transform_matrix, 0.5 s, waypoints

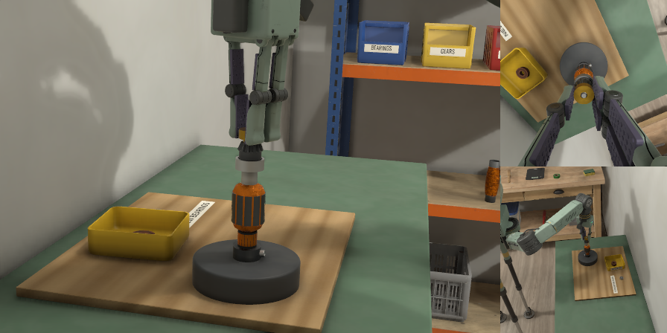R 669 -46 1018, 0 0 -100, -86 51 0, 24. Camera 502 691 1160, 21 -95 -24, -97 -23 3
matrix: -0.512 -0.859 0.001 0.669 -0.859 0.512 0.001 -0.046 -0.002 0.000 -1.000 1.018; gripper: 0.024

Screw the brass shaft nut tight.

matrix: -0.511 -0.860 0.002 0.669 -0.860 0.511 0.002 -0.046 -0.003 0.000 -1.000 1.018; gripper: 0.035
